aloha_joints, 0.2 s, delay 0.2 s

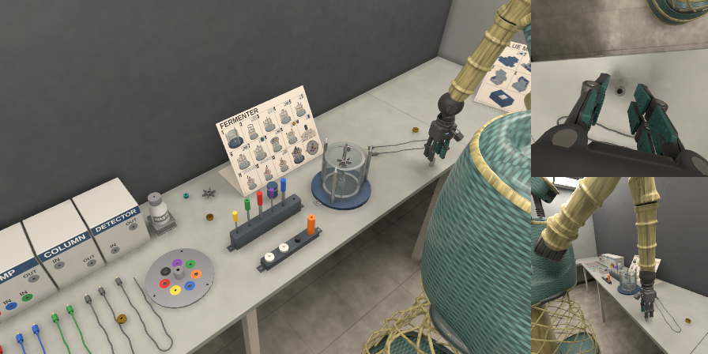R joints 143 42 -22 126 -80 -16 60, 458 -528 65, 0 0 -100, 42 91 0, 40. Torso joints 724. Base. Camera -48 782 1112, 56 -47 -68, -66 -75 -3
[2.504, 0.727, -0.384, 2.192, -1.395, -0.283, 1.056, 0.36, 0.724, 0.000, 0.000, 0.000]

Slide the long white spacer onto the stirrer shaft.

[2.403, 0.686, -0.375, 2.174, -1.487, -0.191, 1.173, 0.36, 0.724, 0.000, 0.000, 0.000]
